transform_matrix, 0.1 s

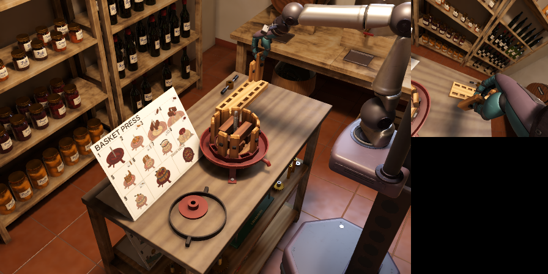R 527 39 340, 1 0 -100, 97 -25 1, 9, tips 15 35 124, 24 59 125, 6 59 124, -10 43 56, -22 42 51. Base. Camera -141 1279 1119, 46 -61 -65, -80 -60 0
matrix: 0.249 0.969 0.014 0.527 0.969 -0.249 0.000 0.039 0.004 0.014 -1.000 0.340; gripper: 0.009; thumb: 0.015 0.035 0.124; index: 0.024 0.059 0.125; middle: 0.006 0.059 0.124; ring: -0.010 0.043 0.056; little: -0.022 0.042 0.051
base: 0.000 0.000 0.000

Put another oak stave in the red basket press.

matrix: 0.324 0.946 0.014 0.494 0.946 -0.324 -0.002 0.111 0.003 0.013 -1.000 0.340; gripper: 0.000; thumb: 0.017 0.049 0.118; index: 0.023 0.051 0.122; middle: 0.005 0.052 0.122; ring: -0.010 0.044 0.055; little: -0.021 0.042 0.051
